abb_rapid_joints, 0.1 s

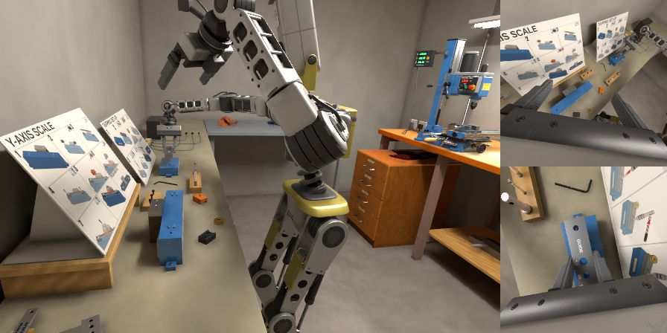R joints 83 63 -90 51 -68 86 -102, 479 -490 97, 2 34 -94, 100 -5 0, 34. L joints 92 57 -41 105 -71 90 6, 424 188 452, 41 -62 -67, -79 -60 8, 110. Torso joints 447. Base. Camera 449 893 480, -25 -92 -32, -97 24 5
T_ROB_R: MoveAbsJ [82.5,63.3,-90.4,50.7,-68.1,86.0,-101.9], vmax, fine, tool0;
T_ROB_R: g_MoveTo 33.9;
T_ROB_L: MoveAbsJ [92.2,57.3,-40.8,105.2,-70.8,90.0,6.3], vmax, fine, tool0;
T_ROB_L: g_MoveTo 110.0;
Set_torso [447.2];
Set_base [0.0,0.0,0.0];

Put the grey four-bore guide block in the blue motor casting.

T_ROB_R: MoveAbsJ [82.1,62.9,-90.3,50.4,-67.9,85.7,-102.0], vmax, fine, tool0;
T_ROB_R: g_MoveTo 0.2;
T_ROB_L: MoveAbsJ [92.1,57.4,-40.7,105.3,-70.7,90.0,6.3], vmax, fine, tool0;
